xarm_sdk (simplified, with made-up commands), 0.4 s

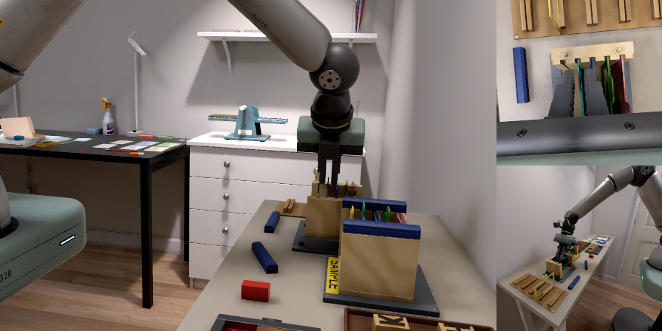R 559 310 113, 1 50 -87, 100 -1 0, 10. Base. Camera 571 -494 286, -20 96 -19, 98 21 3
arm.set_servo_cartesian([559.2, 309.9, 113.1, 179.7, -30.0, 89.7])
arm.set_gripper_position(80)
base.move(0.0, 0.0, 0.0)

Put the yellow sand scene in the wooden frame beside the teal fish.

arm.set_servo_cartesian([553.6, 331.4, 145.6, 179.6, -29.6, 89.8])
arm.set_gripper_position(173)
base.move(-0.1, 0.0, 0.0)
